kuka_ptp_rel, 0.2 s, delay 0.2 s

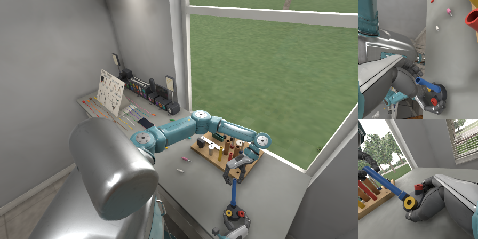R joints 57 15 -96 87 144 26 -11, 459 156 18, -3 93 -37, 100 3 0, 60, tips 15 8 124, 24 84 125, 6 83 125. L joints 85 47 -78 75 125 -107 -147, 456 245 143, 2 -47 -88, 99 13 -5, 27, tips 15 -26 124, 24 -68 125, 7 -68 125. Torso joints 275. Base. Camera 286 -167 863, -11 75 -65, 99 9 -6

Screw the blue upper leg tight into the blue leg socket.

R: PTP_REL {A1 -0.03, A2 0.00, A3 0.03, A4 -0.05, A5 -0.05, A6 -0.06, A7 0.04}
R: GRIP(45.6)
L: PTP_REL {A1 -3.89, A2 6.92, A3 0.81, A4 5.50, A5 6.92, A6 13.42, A7 17.28}
L: GRIP(27.6)
